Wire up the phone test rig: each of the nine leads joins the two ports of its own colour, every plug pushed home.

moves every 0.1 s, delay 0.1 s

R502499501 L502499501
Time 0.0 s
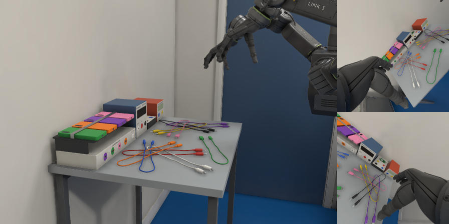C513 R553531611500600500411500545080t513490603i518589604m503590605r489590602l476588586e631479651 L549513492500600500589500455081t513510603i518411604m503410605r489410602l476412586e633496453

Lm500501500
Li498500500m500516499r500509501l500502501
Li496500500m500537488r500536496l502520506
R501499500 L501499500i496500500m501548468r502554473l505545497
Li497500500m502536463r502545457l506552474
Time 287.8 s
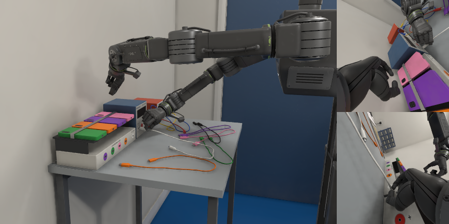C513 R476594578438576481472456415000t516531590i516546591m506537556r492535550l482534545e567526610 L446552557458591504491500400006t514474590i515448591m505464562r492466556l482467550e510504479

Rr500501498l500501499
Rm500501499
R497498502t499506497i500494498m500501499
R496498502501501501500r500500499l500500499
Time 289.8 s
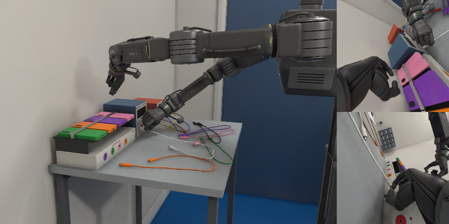C513 R476594578436575482473456414000t517531590i517546590m506537553r492536548l481535543e567527609 L446552556458591504491500400006t514474590i515448591m505464562r492466556l482467550e511504479

R496498509
R494500507
R492501505
R490500503
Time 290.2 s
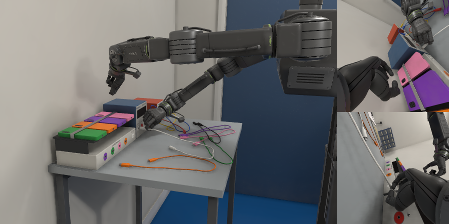C513 R476594579436575482473456414000t516531590i517546590m506537553r492536548l481535543e567527609 L446552557458590504491500400006t514474590i515448591m505464562r492466556l482467550e510504479

R489499502
R489498503
R489497505
R490497508
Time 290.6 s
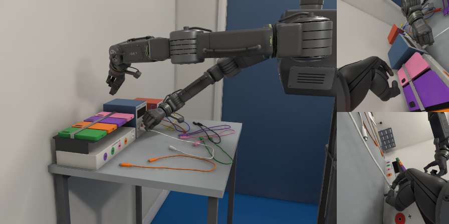C513 R476594578436575482473456414000t517531590i517546590m506537553r492536548l481535543e567527608 L446552556458590504491500400006t514474590i515448591m505464562r492466556l482467550e511504479

R490497509
R490499510
hold
R489500507
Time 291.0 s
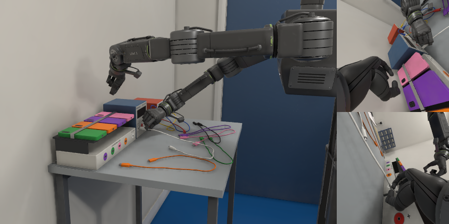C513 R476594579436575482473456414000t517531589i517546590m506537553r492536548l481535543e567527608 L447552556457590504491500400006t514474590i515448591m505464562r492466556l482467550e511504479

hold
R488499505
hold
hold
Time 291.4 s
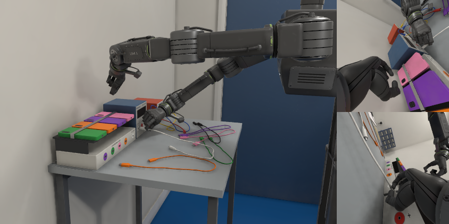C513 R476594578436575482473456414000t517531589i517546589m506537553r492536548l481535543e567527608 L447552556458590504491500400006t514474590i515448591m505464562r492466556l482467550e511504479

hold
hold
R493497504
R496496503
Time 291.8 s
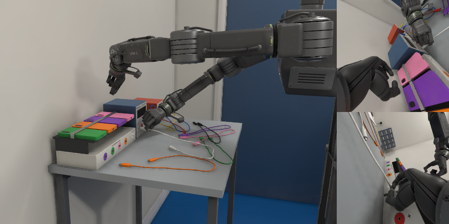C513 R476594578436575482473456414000t517531589i517546590m506537553r492536548l481535543e567527608 L446552556458590504491500400006t514474590i515448591m505464562r492466556l482467550e511504479

hold
R495499505
R494500505
R493501504
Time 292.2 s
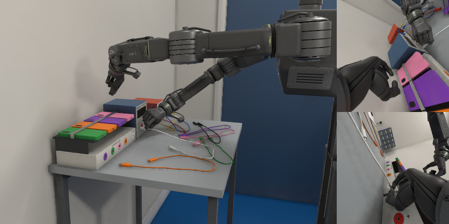C513 R476594579436575482473456414000t517531589i517546590m506537553r492536548l481535543e568527610 L446552557458591504491500400006t514474590i515448591m505464562r492466556l482467550e510504479

R491501502
R490500502
R490498503
R491496505
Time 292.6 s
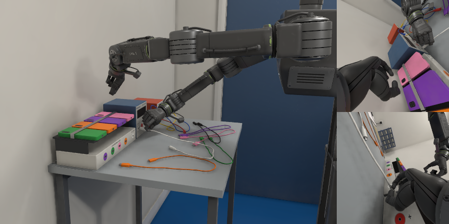C513 R476594578436575482473456414000t517531589i517546590m506537553r492536548l481535543e567527609 L446552556458591504491500400006t514474590i515448591m505464562r492466556l482467550e511504479

R491496508
R491498510
hold
R489501508
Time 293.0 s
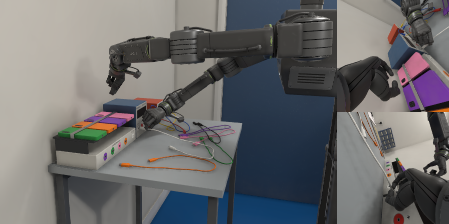C513 R476593578436575482473456414000t517531589i517546590m506537553r492536548l481535543e567527609 L447552556458590504491500400006t514474590i515448591m505464562r492466556l482467550e511504479

R488502506
R487501505
R488499505
R488497506
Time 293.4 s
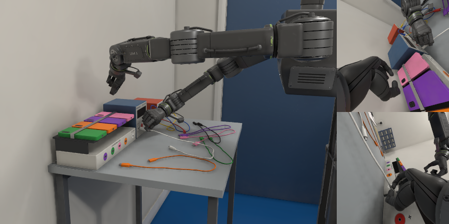C513 R475594578436575482473456414000t518531589i517546590m506537553r492536548l481535543e566528608 L447552556458590504491500400006t514474590i515448591m505464562r492466556l482467550e511504479

hold
R490498509
hold
hold
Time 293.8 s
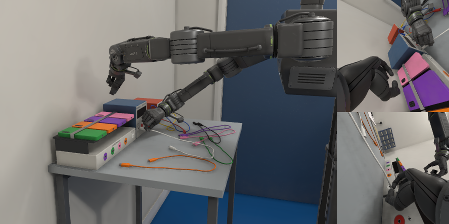C513 R475594577436575482473456414000t518532589i517546590m506537553r492536548l481535543e566527608 L447552556458590504491500400006t514474590i515448591m505464562r492466556l482467550e511504479

hold
R491500508
R493500507
R494501506
